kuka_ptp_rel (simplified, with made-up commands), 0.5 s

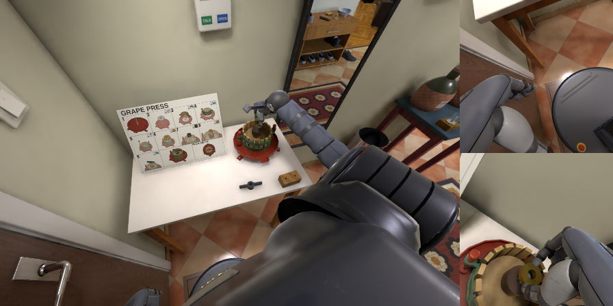R joints 1 46 9 96 29 -66 26, 492 -548 166, 4 -2 -100, 89 -44 4, 18, tips 15 22 124, 15 65 126, 7 45 62, -10 43 56, -22 41 51. L joints -35 12 -14 132 8 -85 15, 180 129 60, -48 -8 -87, -87 13 47, 96, tips 15 12 123, 21 -106 124, 4 -106 125, -13 -107 122, -28 -104 102. Torso joints 795. Base. Head -39 53. Camera 89 -76 743, 48 -36 -80, -63 -78 -2

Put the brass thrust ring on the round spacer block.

R: PTP_REL {A1 -0.38, A2 -1.77, A3 -0.79, A4 -2.61, A5 -1.48, A6 3.19, A7 -0.72}
R: GRIP(2.6)
